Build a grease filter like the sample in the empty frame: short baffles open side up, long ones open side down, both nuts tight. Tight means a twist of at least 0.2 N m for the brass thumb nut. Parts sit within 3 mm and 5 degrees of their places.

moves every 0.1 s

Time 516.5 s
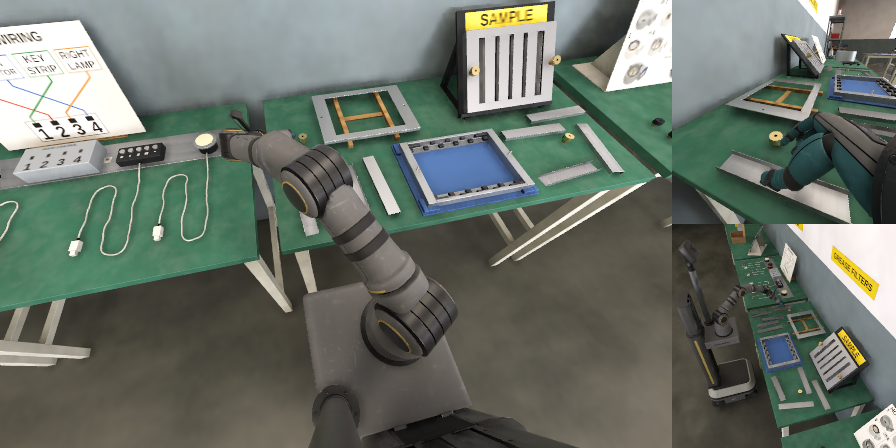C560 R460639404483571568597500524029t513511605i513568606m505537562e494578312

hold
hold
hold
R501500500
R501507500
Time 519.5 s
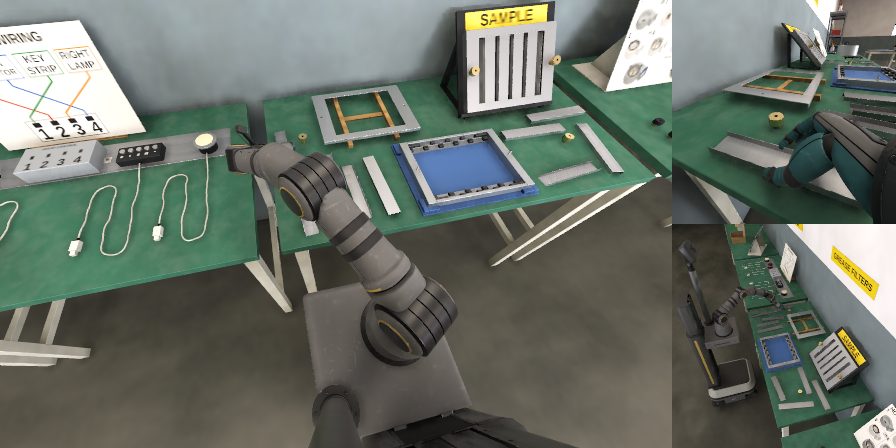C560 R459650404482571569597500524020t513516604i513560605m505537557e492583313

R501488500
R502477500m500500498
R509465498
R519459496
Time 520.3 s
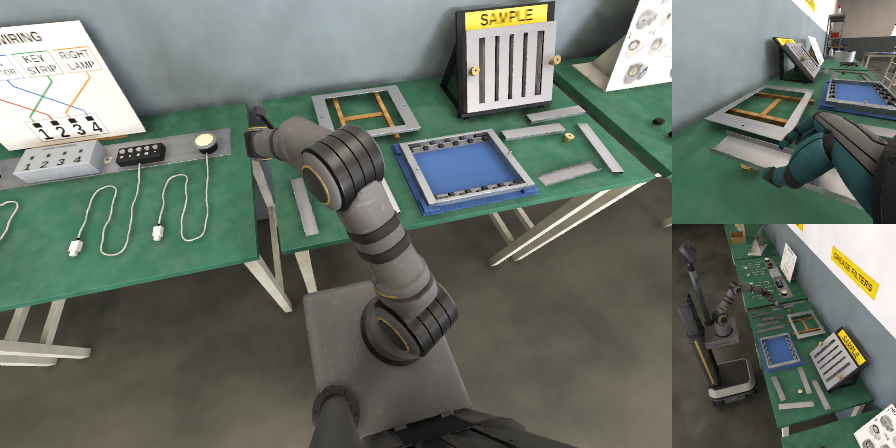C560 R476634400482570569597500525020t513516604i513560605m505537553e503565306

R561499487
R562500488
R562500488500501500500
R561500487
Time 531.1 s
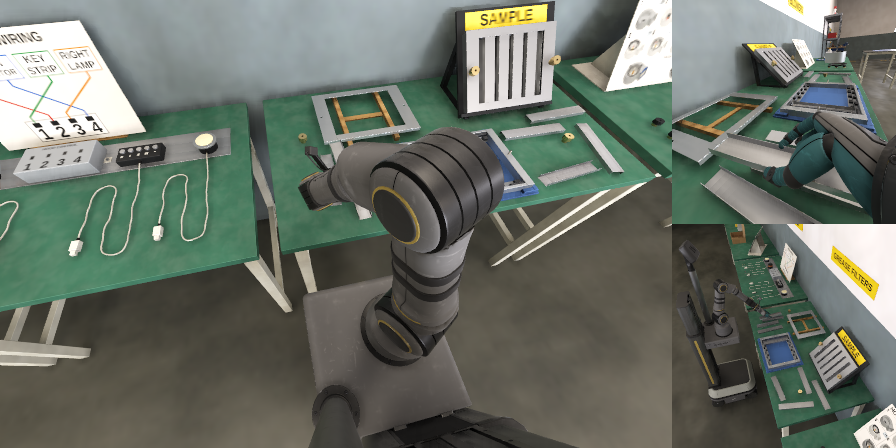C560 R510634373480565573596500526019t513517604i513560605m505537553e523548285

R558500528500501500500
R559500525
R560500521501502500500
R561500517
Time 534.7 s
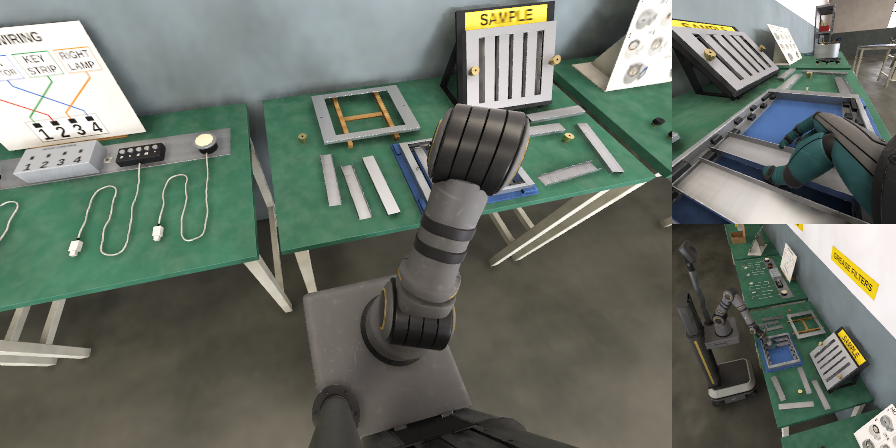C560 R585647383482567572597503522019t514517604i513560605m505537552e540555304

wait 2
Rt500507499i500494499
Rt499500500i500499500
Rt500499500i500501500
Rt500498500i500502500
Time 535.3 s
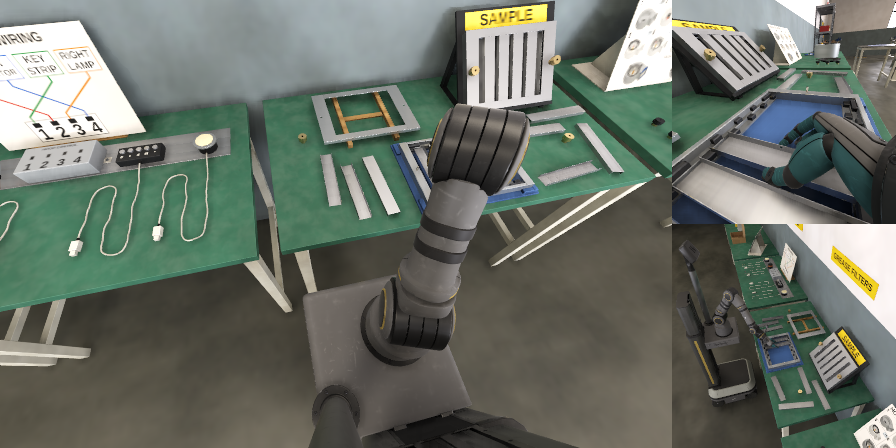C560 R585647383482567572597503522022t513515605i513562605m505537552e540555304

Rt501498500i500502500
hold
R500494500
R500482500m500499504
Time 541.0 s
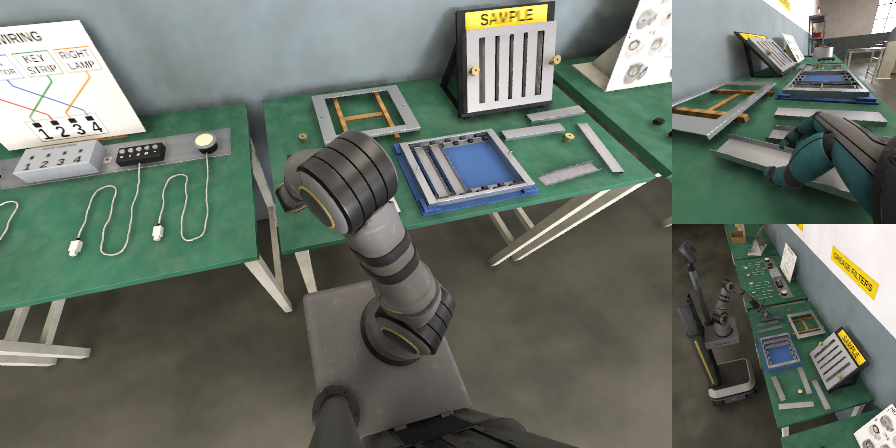C560 R497645376488566574599500516019t513517604i512561605m506537557e504557294

R501463500
R501463501501500500500
R501469500m500500498
R500481500
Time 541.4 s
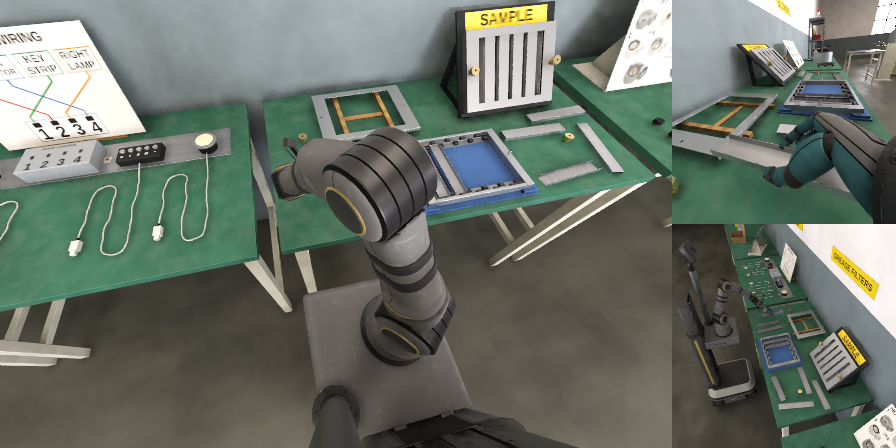C560 R497633376488565575599500516019t513517604i512561605m506537555e511552289

hold
R500498501m500501499
hold
hold
hold
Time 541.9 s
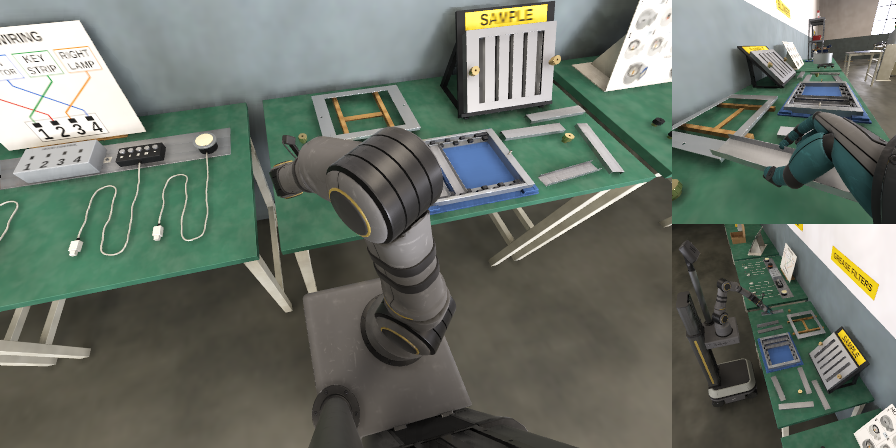C560 R497632376488565575599500516020t513517604i512561605m506538553e512551288

B499494500
B497484500
B495472500
B493461500
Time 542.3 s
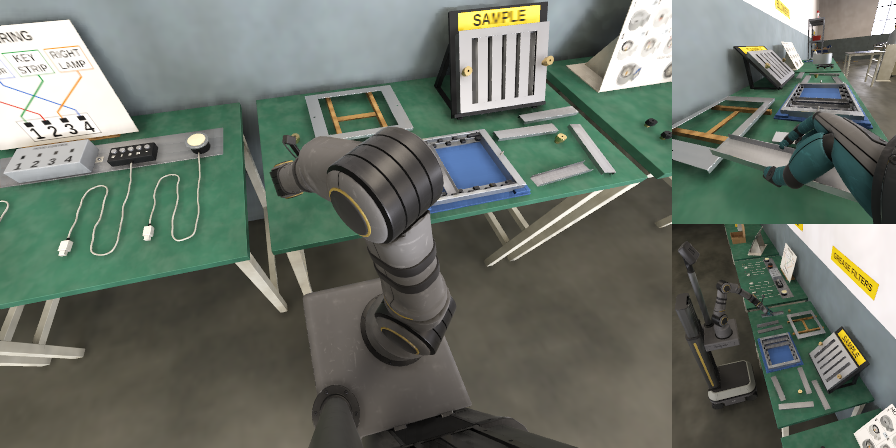C560 R498632376488565575599500516020t513517604i512560605m506538553e513551288

B491451501
B490444501
B489439500
B488436500
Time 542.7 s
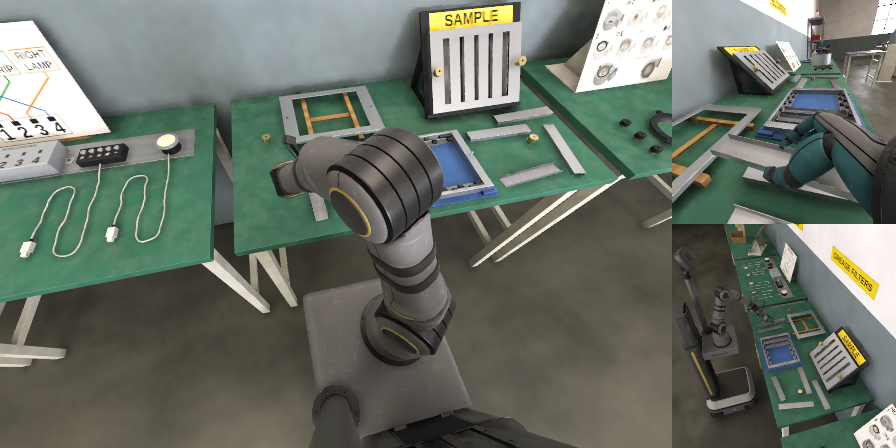C560 R497632376488565575599500516020t513517604i512560605m506538553e509551288

B488435501
B488436501
B489440501
B490445500
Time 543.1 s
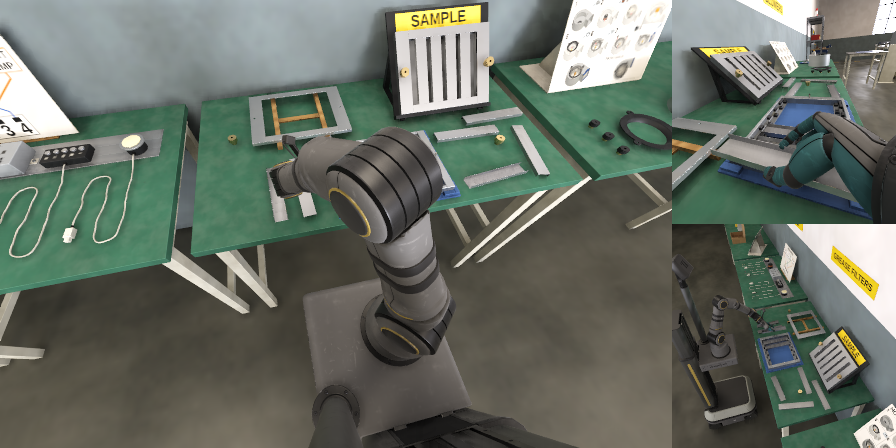C560 R497632376488565575599500516020t513517604i512561605m506538553e509551288

B492453500
B493463500
B495473500
B497485500
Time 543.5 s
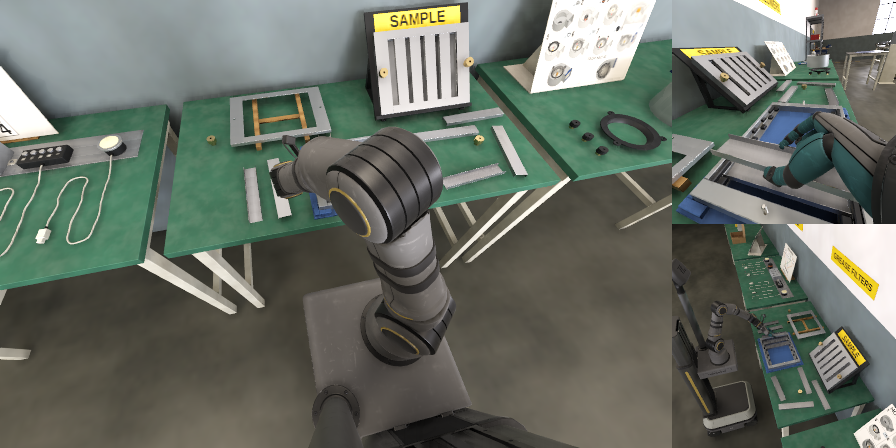C560 R497632376488565575599500516020t513517604i512561605m506538553e511551288

hold
hold
hold
hold
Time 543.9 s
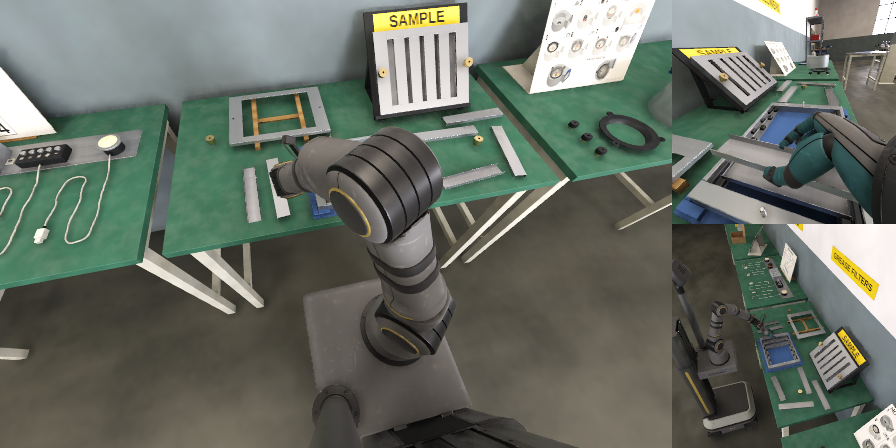C560 R497632376488565575599500516020t513517604i512561605m506538553e513551288

R513500504
R526501508
R542503512501499500500
R551505515501497501500
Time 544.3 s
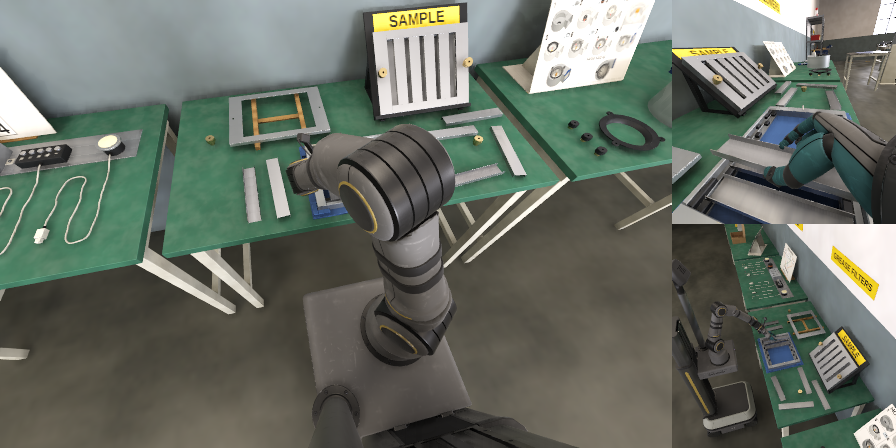C560 R507633379487564575599500517020t513517604i512560605m506538553e515551289

R551510515502496501500
R544515513502496501500
R529520508
R516520504
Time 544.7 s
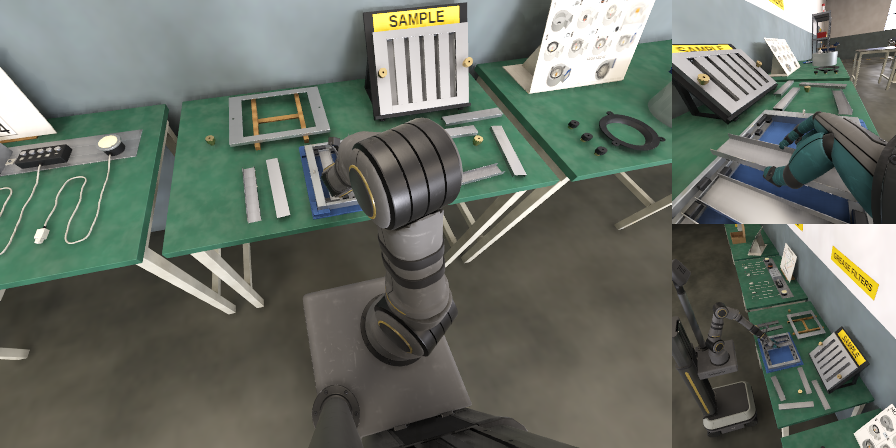C560 R521638383483563576598501521020t513517604i512560605m506538553e517551291

R507514501
hold
hold
hold
R500505501499500500500
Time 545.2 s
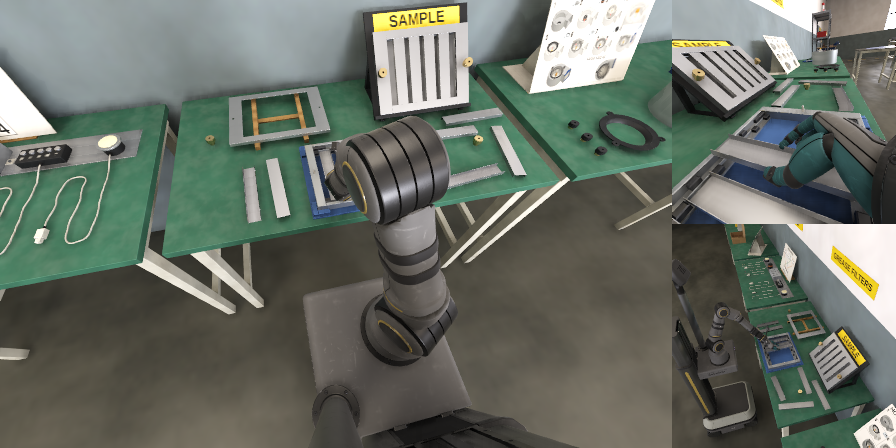C560 R522641383483563576598500521020t513517604i512560605m506538553e516552294

R501510501
R501512501
R501510500
R501507499
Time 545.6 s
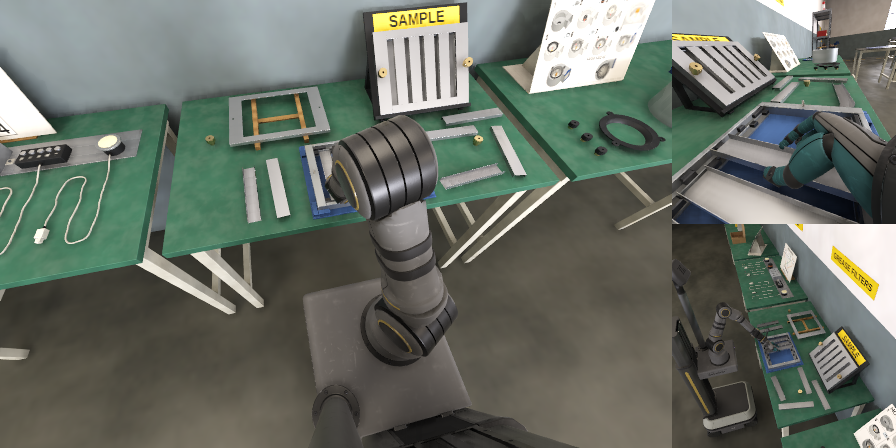C560 R522645383483563576598501521020t513517604i512560605m506538553e514554296

R501504498499500500500
R501504498498500500500
R500505500497500500500
R500505501497500500500
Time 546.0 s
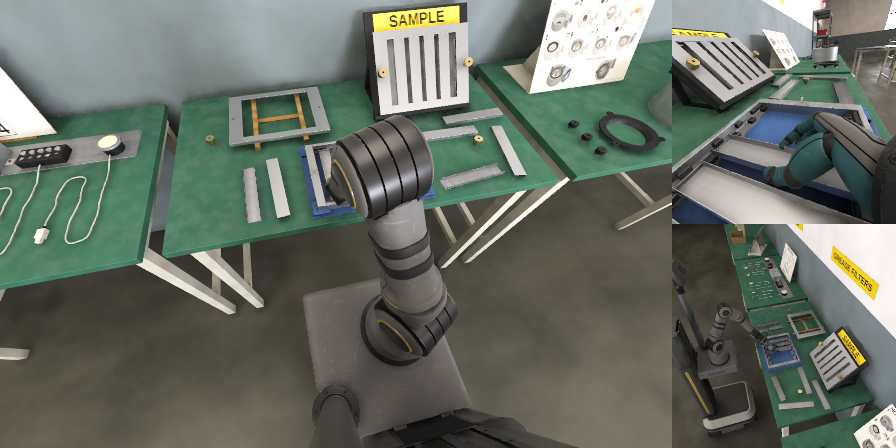C560 R522647383483565574598501521020t513517604i512561605m506538553e513554297

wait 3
Rt500507499i501493499
Rt500501500i499500500
Rt500499500i500501500
Rt500498500i500502500
Rt500498500i500502500
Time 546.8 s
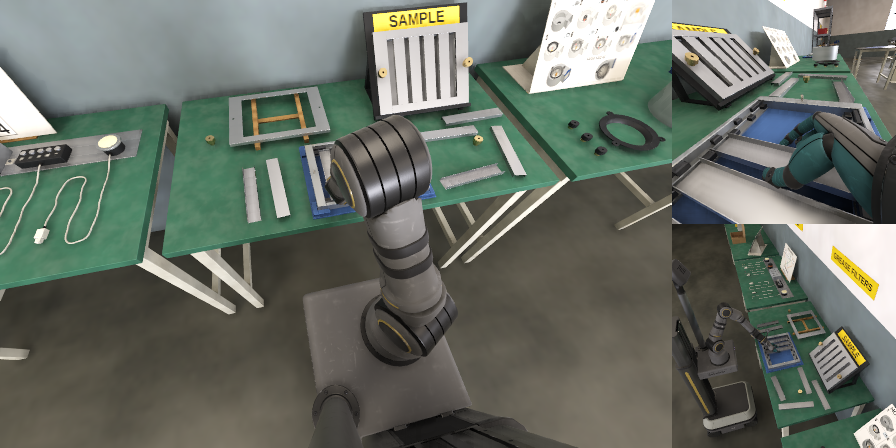C560 R522648383484566573598501521023t513515604i512563605m506538553e513554297

hold
Ri500501500
Rt500499500
R501494500
R501483500
R494472499m500499502
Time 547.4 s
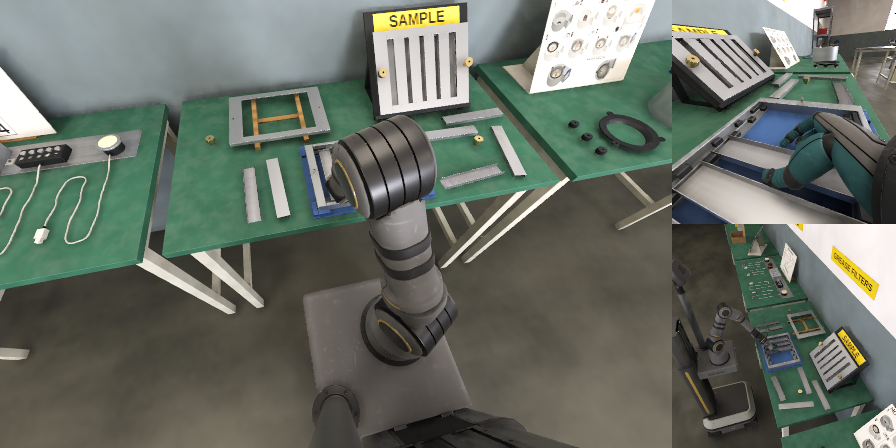C560 R523646383483566573598501521024t513514604i512564605m506538553e514553296

R482465496m500500505
R466469492m500500505
R452479488501499499500m500500505
R444491486m500500504
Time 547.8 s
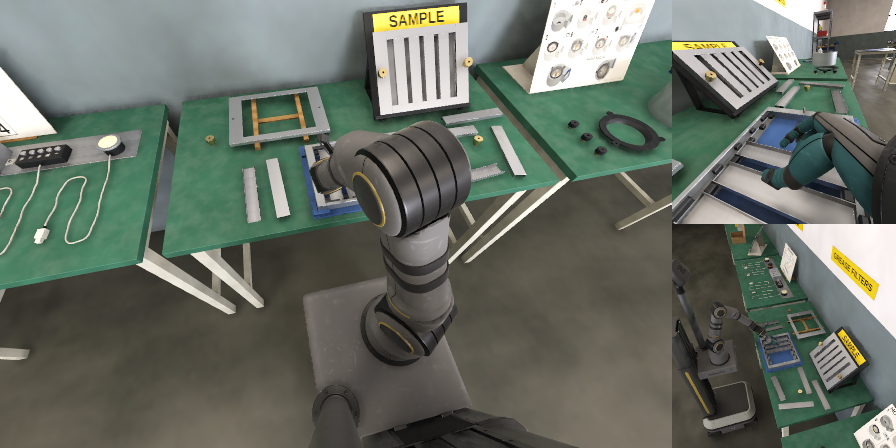C560 R512634380483566574598501521024t513514604i512564605m506537558e518550289

R440497485m500499504
R440500485
R440500485
R440500485
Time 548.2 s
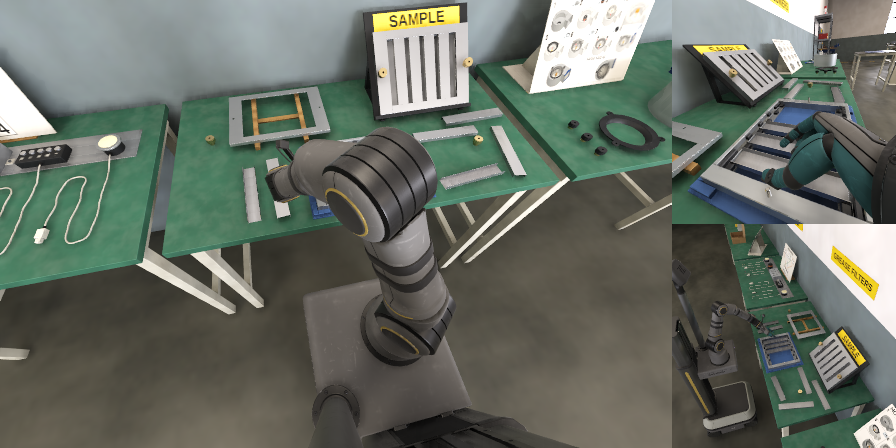C560 R490634374484565574598500522024t513514604i512564605m506536562e510552289

R440500485
R440500485501499500500e470516500
R440500485
R440500485
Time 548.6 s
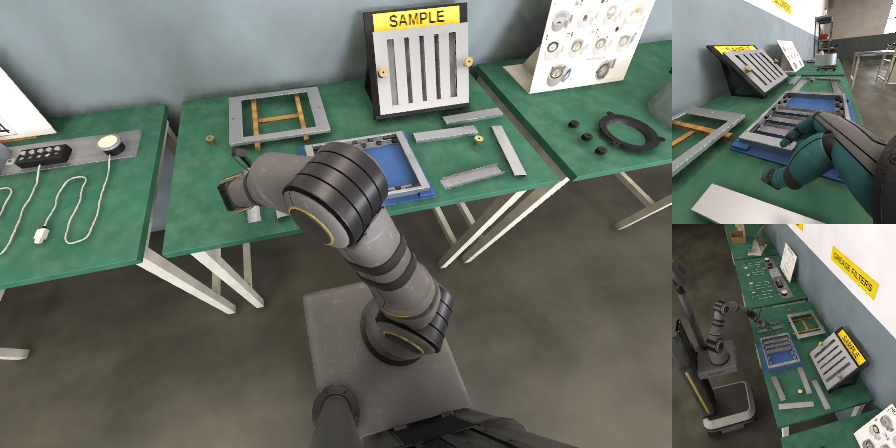C560 R467633369484565574598500522024t513514604i512564605m506536562e500558290

R442501486
R446503487
R453507488
R465512491
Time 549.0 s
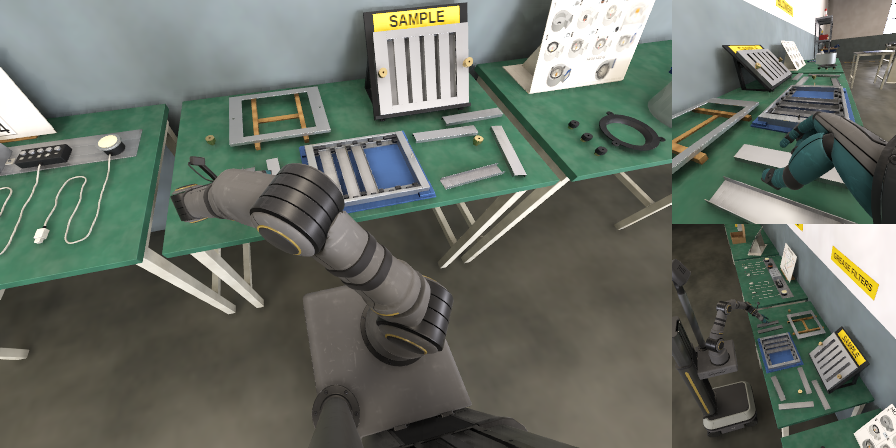C560 R447635364484565574598499522024t513514604i512564605m506536562e489567291

R478516494
R489515498
hold
hold
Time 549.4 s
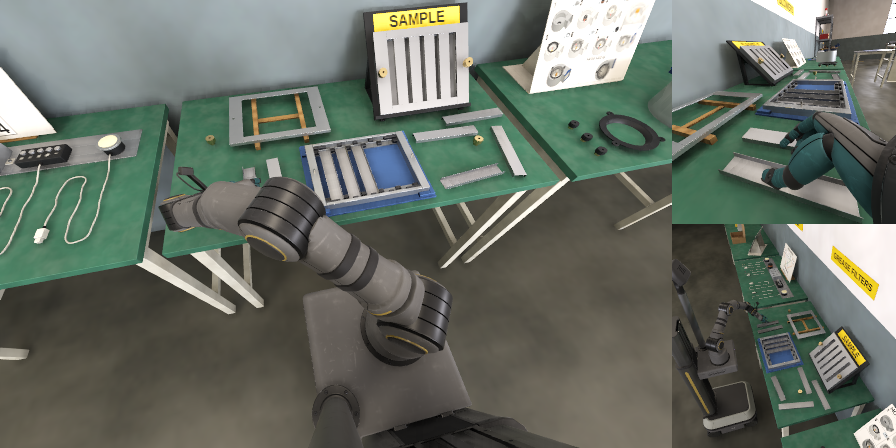C560 R441640362484565574598499522024t513514604i512564605m506536562e485572292

R501500500
hold
hold
R500507500501499500500t500496500i500505500
R500514500501498500500
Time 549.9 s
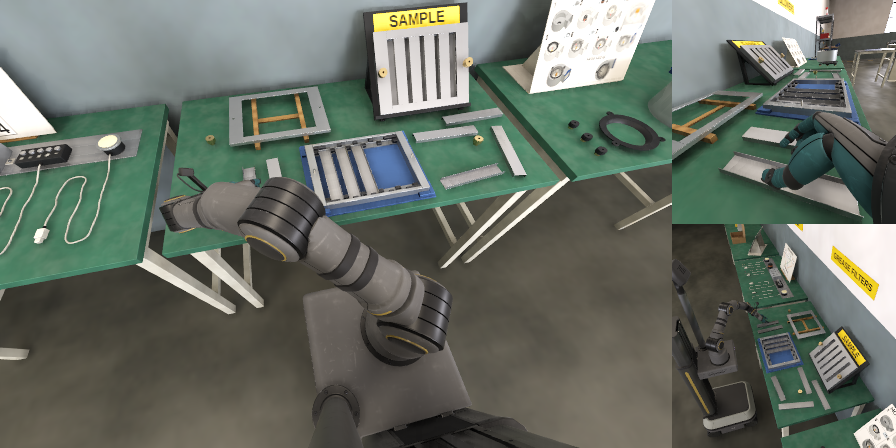C560 R441640362483565574597500522024t513514604i512564605m506536562e485573292

R500520500t500497500
R500520500500498501500
R500517500
R501513500
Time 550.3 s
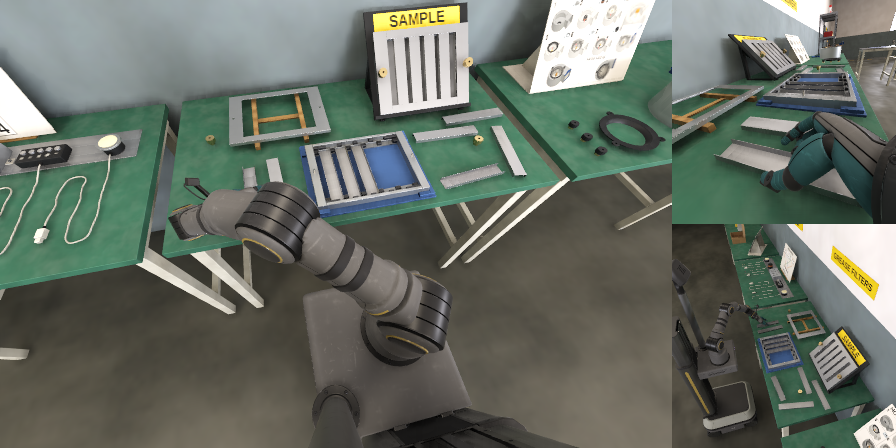C560 R440648362481564575597500525029t513511604i512569605m506536562e483575292

hold
R501503500
hold
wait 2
Rt500506500i500495500
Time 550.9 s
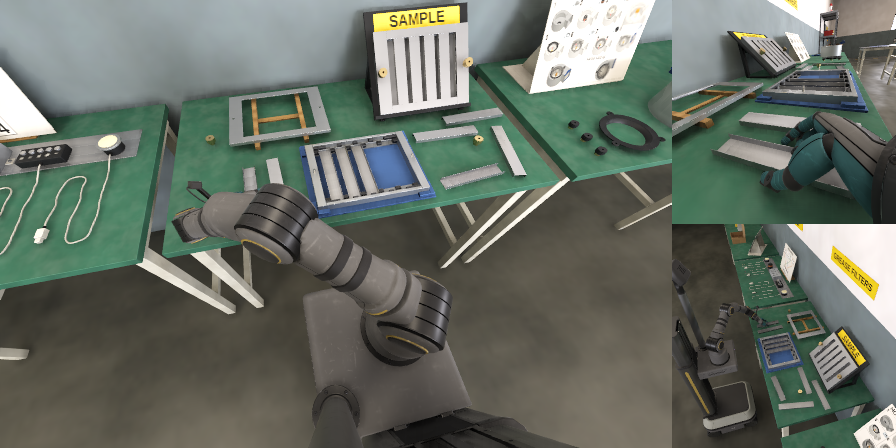C560 R440650362481564574597500525030t513511604i512569605m506536562e482576292

hold
Ri500495500
Rt500504500i500494500
Rt500504500i500495500
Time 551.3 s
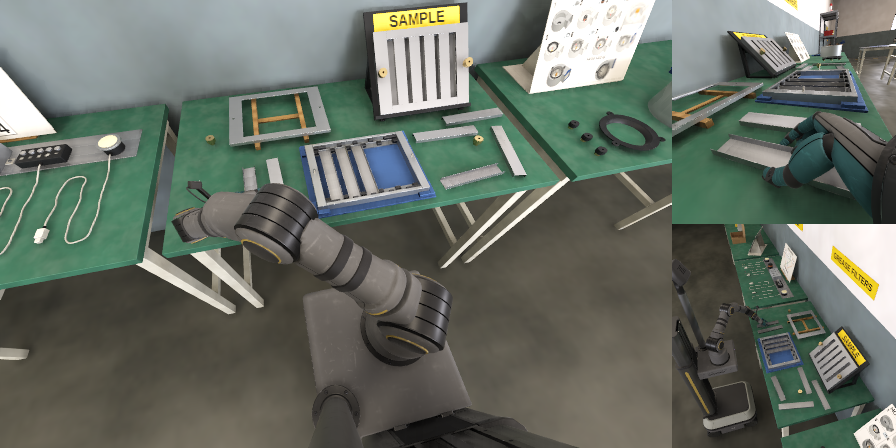C560 R440650362481564574597500525021t513516605i512563606m506536562e482576292

Rt500504500i500499500
Rt500503499i501496499
Rt500507498i501491498m500500498
Rt501511497i502486497m500500497
Rt501512498
R501494501m500500497
R501483501t501512498m500500497
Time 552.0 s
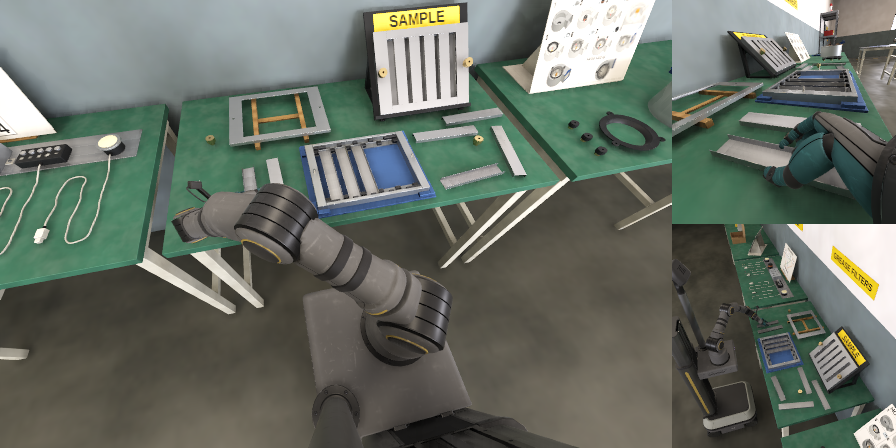C560 R440649362481564574597500525019t513517604i513561605m506536559e482576292

R505471501
R511461503
R525461506m500500497
R540471511501501500500e526470493
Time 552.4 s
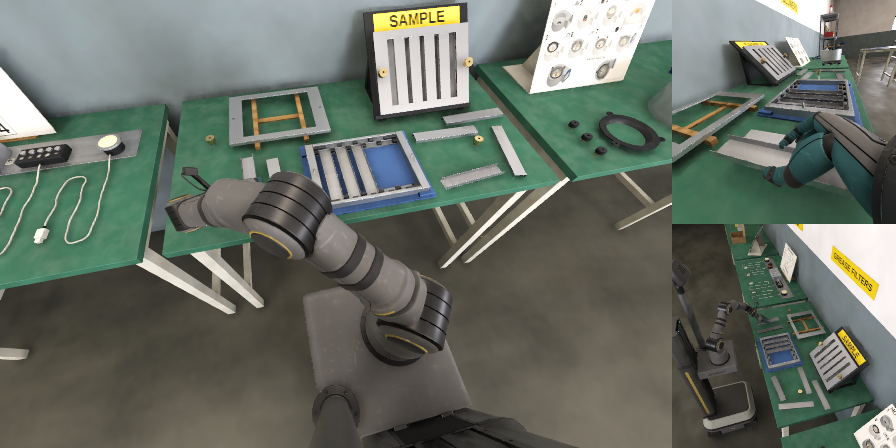C560 R444637363480564574597500525019t513517604i513561605m506536556e488568291

R552484514
R558494515
R560498515501501500500m500501498
R560500515
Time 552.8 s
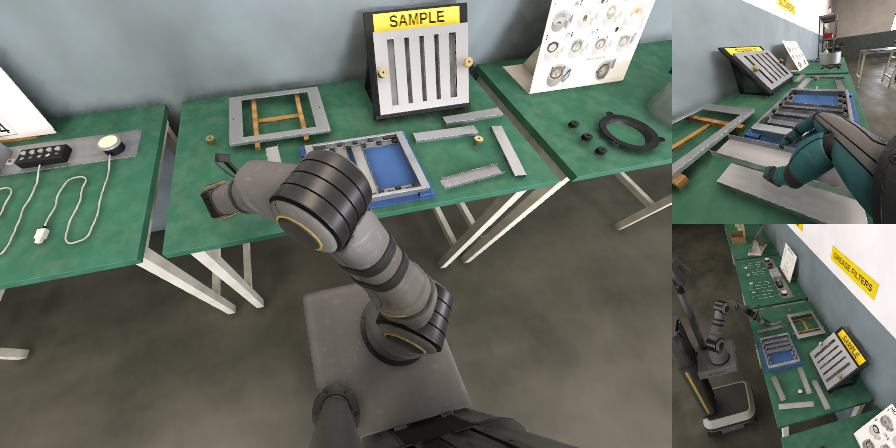C560 R464633368481563575597500525019t513517604i513561605m506537554e499558289

R560500516
R560500515500502500500
R560499515
R559499515
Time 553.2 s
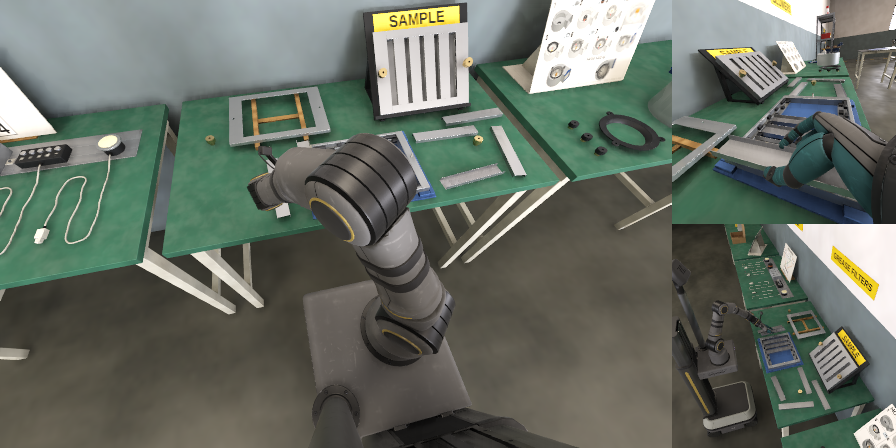C560 R486634373482562576597500523019t513517604i513561605m506537553e508553289

R559500515500501500500
R559500515501501500500
R560500515
R560499515501501500500t502512498
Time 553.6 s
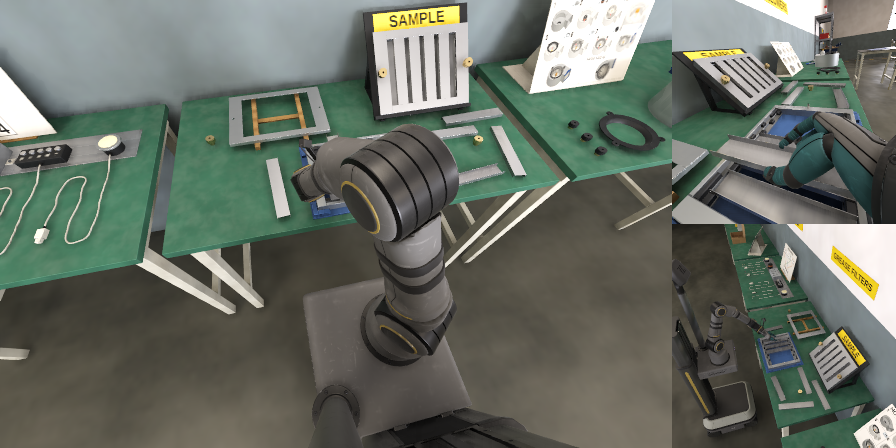C560 R507634379482562577597500523019t513517604i513561605m506537553e516550288

R559501515
R557503515
R550509513500501500500
R540515510
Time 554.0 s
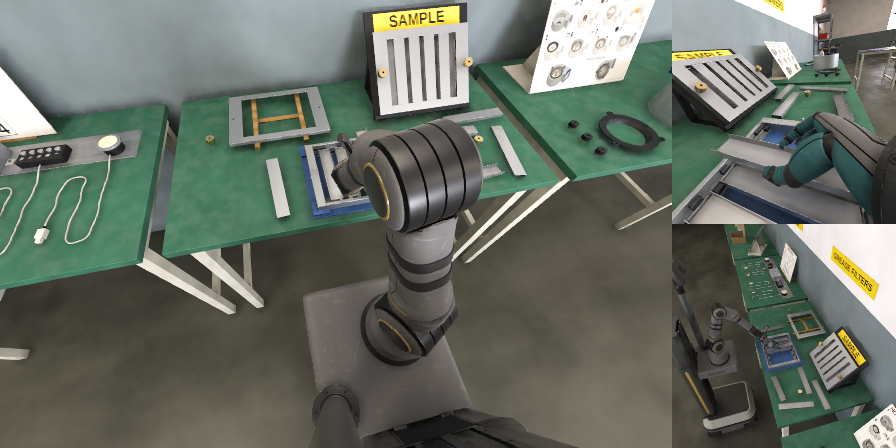C560 R528635384483561577598500522019t513517604i513561605m506537553e521550290

R527520506
R515521504e488510517
R507516502
R502509501
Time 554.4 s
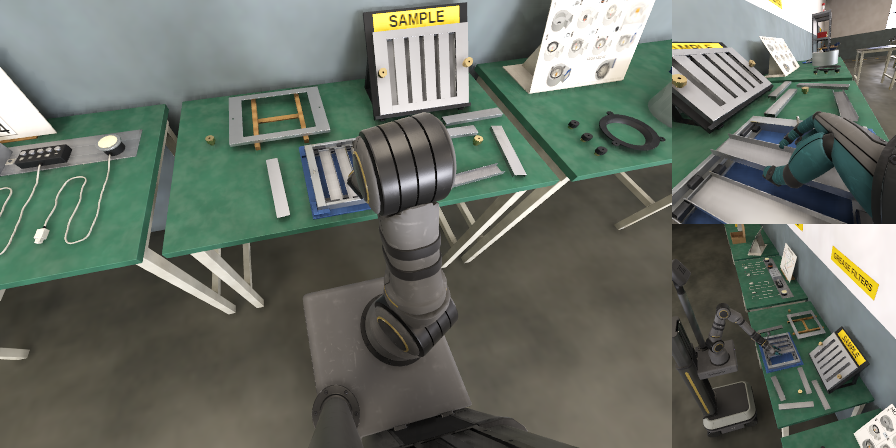C560 R535642386483561577598500521019t513517604i513561605m506537553e518553296

hold
hold
hold
R500505500500500501500
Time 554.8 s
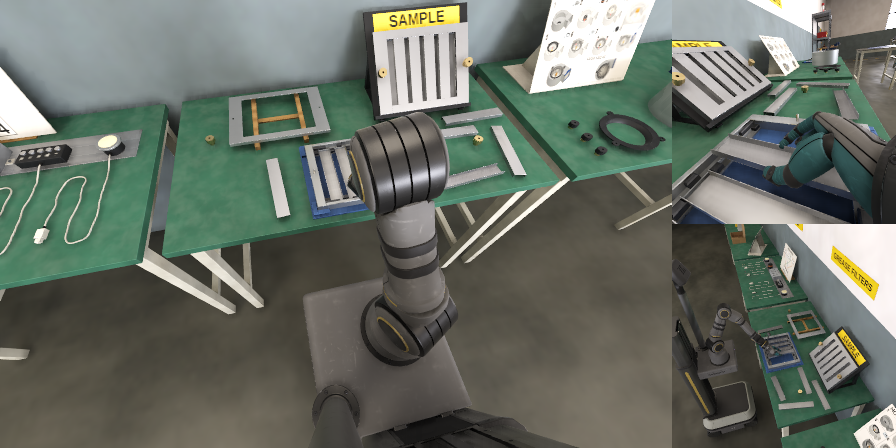C560 R535643386483561577598500521019t513517604i513561605m506537553e517553297

R500510500499500502500
R501510499
R501506498
R501504499498500500500
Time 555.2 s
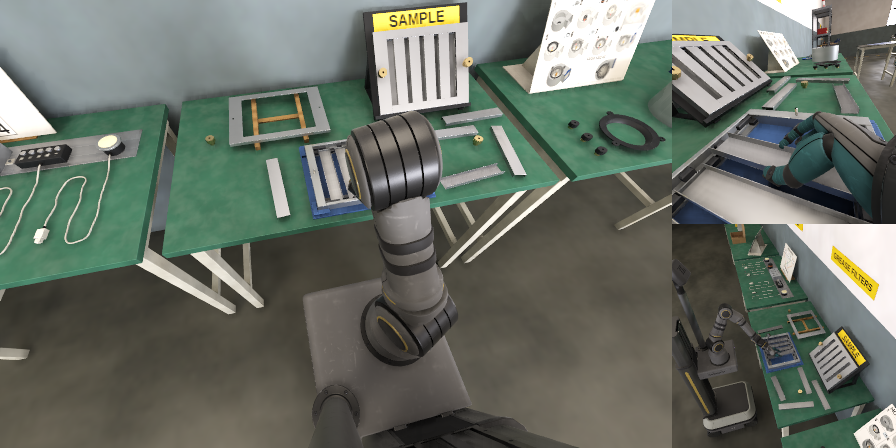C560 R535646385482562577598502521019t513517604i513561605m506537553e516554299

R500505500496500499500
R500504501
hold
hold
hold
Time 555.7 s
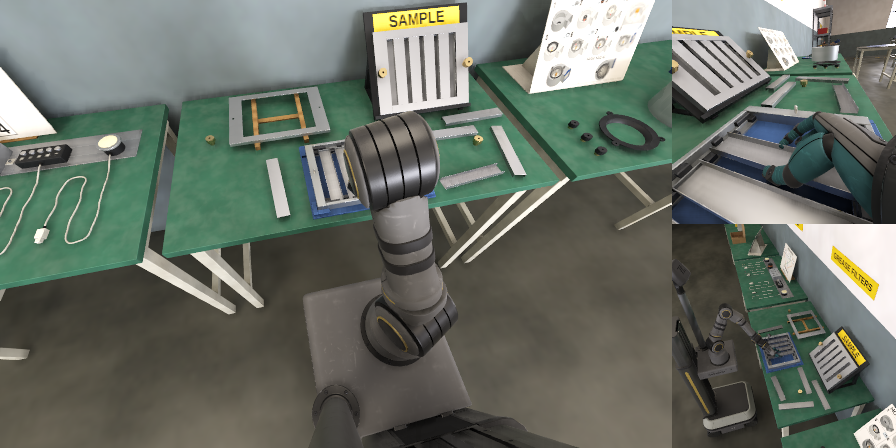C560 R535647386483564575598501521019t514517604i513561605m506537553e516554299

R500494501
R500487501
R501487501
hold
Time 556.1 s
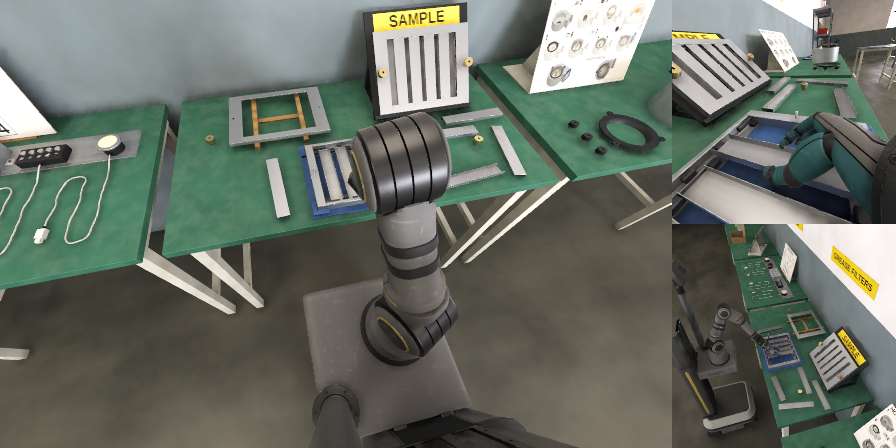C560 R535644386483564574598502521019t514517604i513561605m506537553e517553297

hold
hold
R500500501502500501500
R500501502504500501500
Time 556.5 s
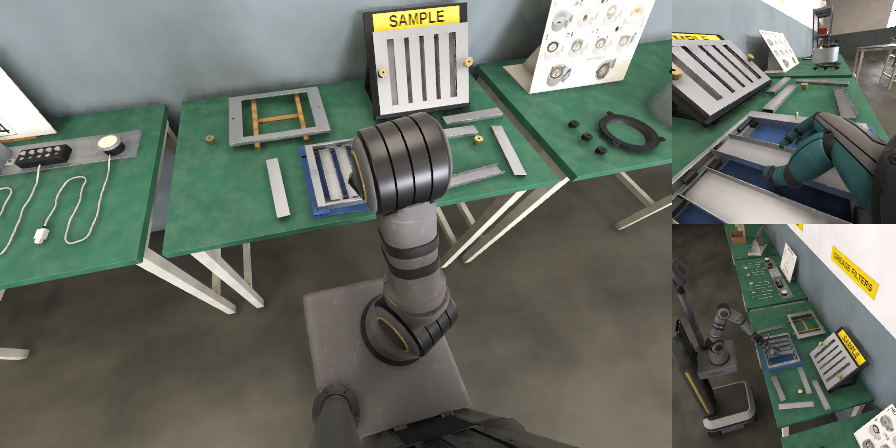C560 R535644386482563575598502521019t514517604i513561605m506537553e518553296

R500504502
R500507501
R501506499
R501504498
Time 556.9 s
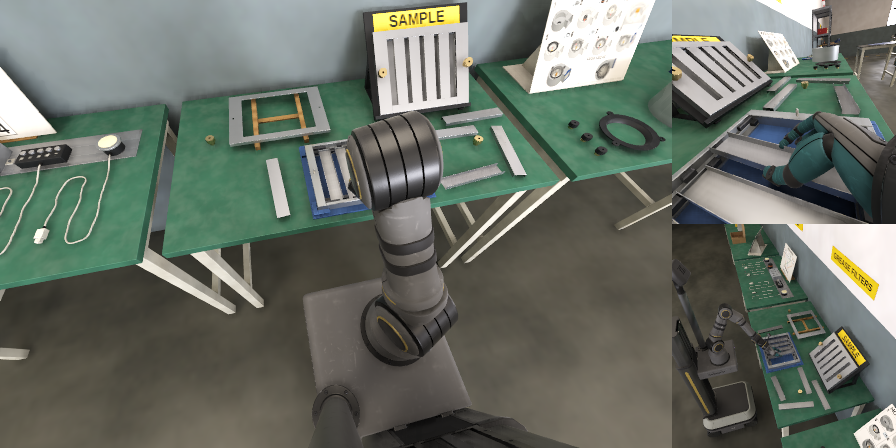C560 R535646386482562577598502521019t514517604i513561605m506537553e516554298

R501504498498500500500
R500506500497500500500
R500505501497500499500
hold
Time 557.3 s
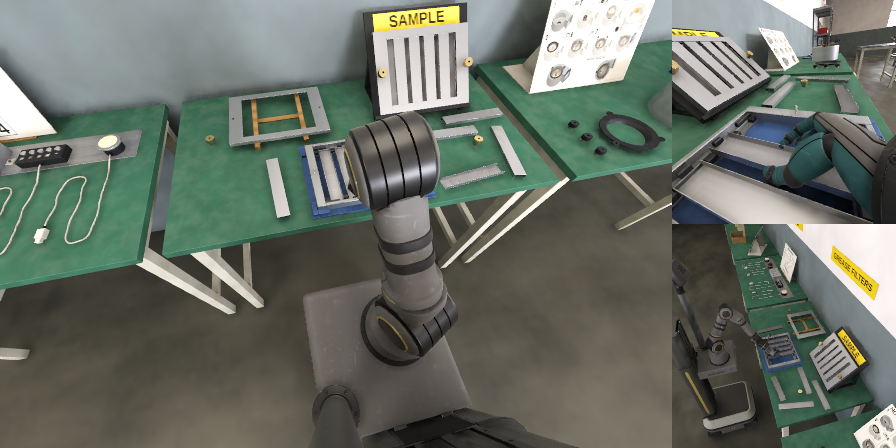C560 R535647386483564575598501521019t514517604i513561605m506537553e516554299

hold
hold
R500493501
R501487501
R501487501
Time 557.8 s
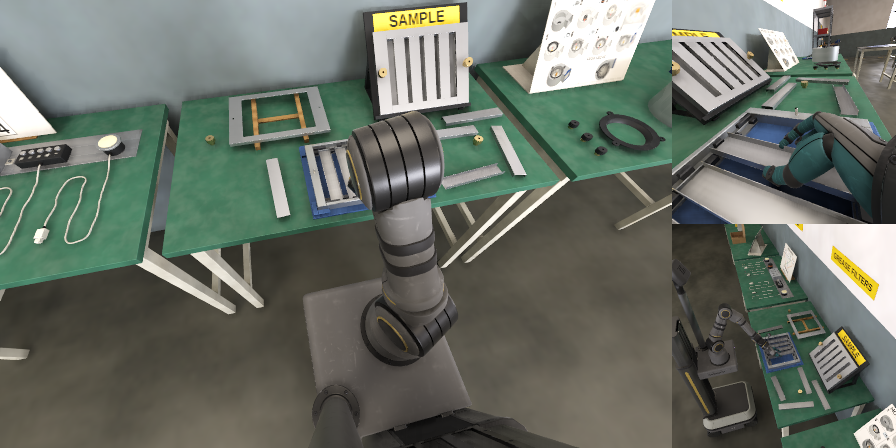C560 R535645386483564575598501521019t514517604i513561605m506537553e517553297

hold
hold
hold
R500504501502500501500
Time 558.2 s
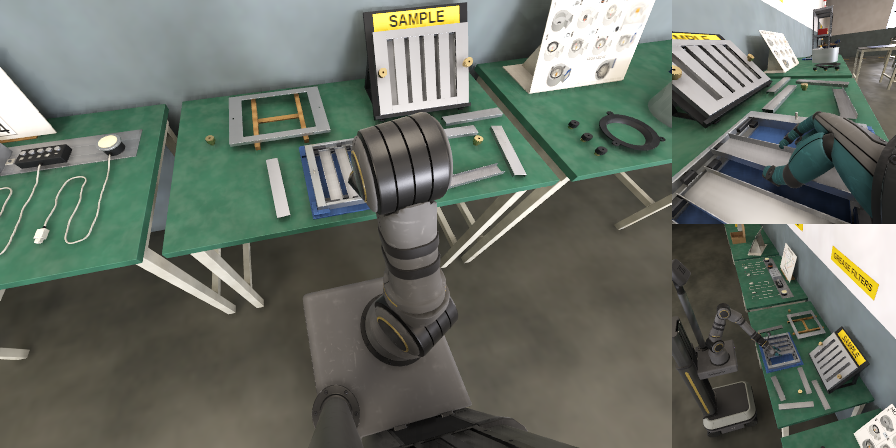C560 R535643386483564575598501521019t514517604i513561605m506537553e518553296

R500507501503499501500
R500508500
R501505498
R501505499499500500500
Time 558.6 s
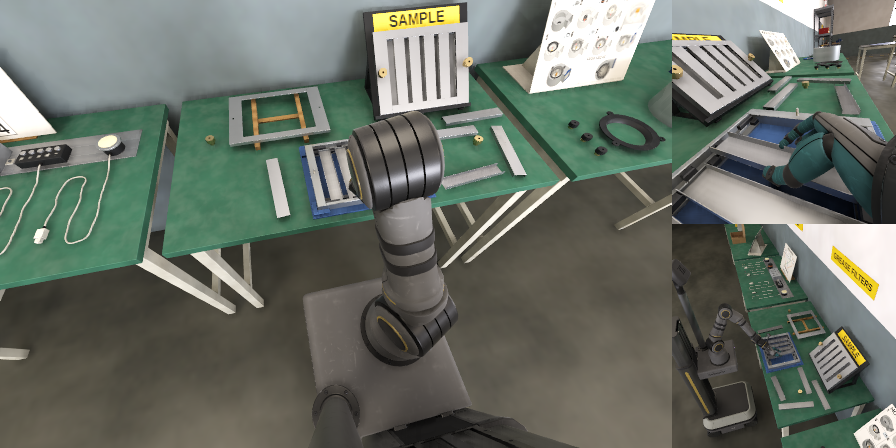C560 R535646386481562576597502522019t514517604i513561605m506537553e517554298

R501505500497500500500
R500504501
hold
hold
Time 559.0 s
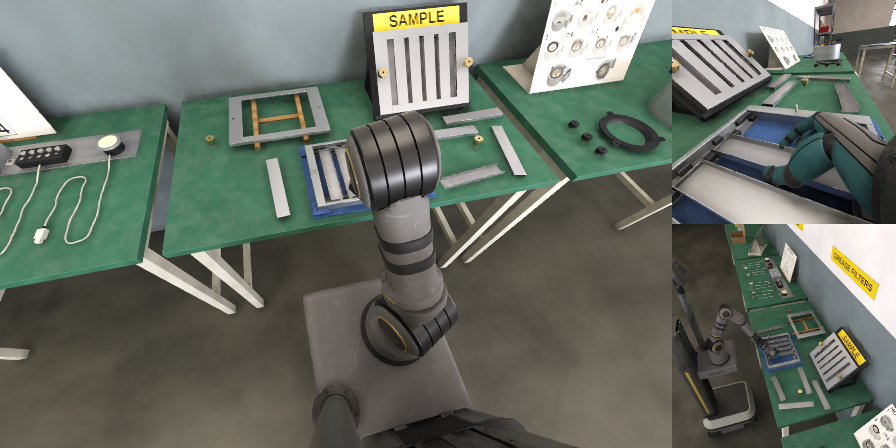C560 R535647385481564575597502522019t514517604i513561605m506537553e516554299

hold
Rt500506499i500494499
Rt501500500i500499500
Rt500499500i500501500
Rt500498500i500502500
Rt500498500i500502500
hold
